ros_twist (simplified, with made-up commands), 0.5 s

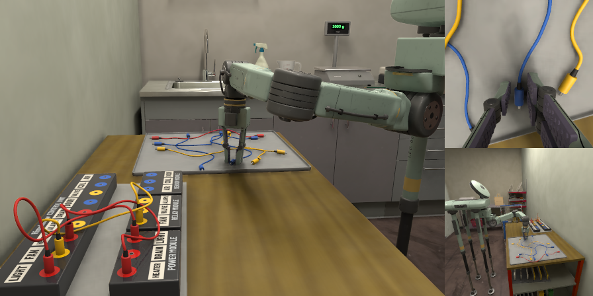R 631 -208 23, 2 5 -100, -93 37 0, 23. Base. Camera 768 894 357, -9 -96 -27, -100 9 0

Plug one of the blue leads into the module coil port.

twist: {linear: {x: 0.000, y: 0.001, z: 0.000}, angular: {x: 0.00, y: 0.00, z: 0.00}}
gripper: {position: 0.010}
cmd_vel: {linear: {x: 0.000, y: 0.000}, angular: {z: 0.000}}
